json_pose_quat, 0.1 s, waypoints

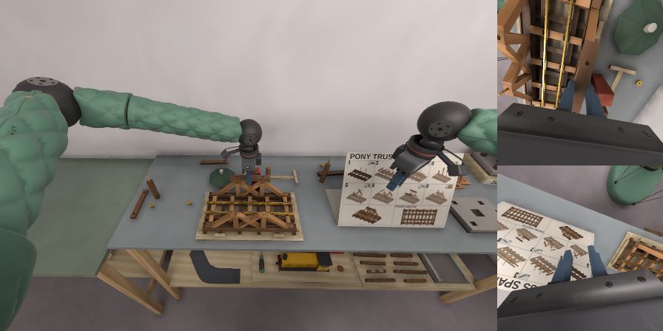R 542 -428 1162, 0 0 -100, -54 84 0, 30. L 680 11 1034, 0 0 -100, 100 1 0, 21. Base. Head 1 43. Camera 146 -3 1602, 73 2 -69, 3 -100 0
{"right": {"position": [0.542, -0.428, 1.162], "rotation": [0.002, 0.283, -0.959, 0.001], "gripper": 0.030}, "left": {"position": [0.680, 0.011, 1.034], "rotation": [0.001, 0.702, 0.712, -0.002], "gripper": 0.021}, "base": [0.000, 0.000, 0.000], "head": [0.025, 0.750]}

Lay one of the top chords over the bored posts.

{"right": {"position": [0.542, -0.428, 1.163]}, "left": {"position": [0.679, 0.011, 1.030], "gripper": 0.000}, "head": [0.023, 0.749]}
